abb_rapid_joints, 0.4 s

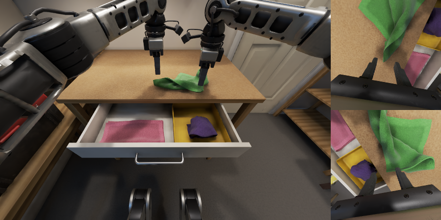R joints 102 29 -92 78 -81 96 -26, 516 -145 185, 1 0 -100, 97 -25 1, 52. L joints 98 -1 -81 38 88 -102 -47, 574 33 198, 0 0 -100, -100 -5 0, 46. Torso joints 221. Base. Head 0 47. Camera 119 0 423, 68 0 -73, 0 -100 0
T_ROB_R: MoveAbsJ [102.0,28.9,-91.9,78.0,-80.9,96.0,-25.9], vmax, fine, tool0;
T_ROB_R: g_MoveTo 52.3;
T_ROB_L: MoveAbsJ [98.0,-0.9,-80.7,38.2,87.8,-101.7,-47.3], vmax, fine, tool0;
T_ROB_L: g_MoveTo 45.9;
Set_torso [221.2];
Set_base [0.0,0.0,0.0];
Set_head [0.0,47.0];

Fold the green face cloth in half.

T_ROB_R: MoveAbsJ [97.2,29.8,-93.8,80.1,-84.1,91.0,-25.0], vmax, fine, tool0;
T_ROB_L: MoveAbsJ [92.8,2.2,-82.5,44.5,86.6,-97.2,-44.5], vmax, fine, tool0;
Set_torso [219.6];
Set_base [0.1,0.0,0.0];
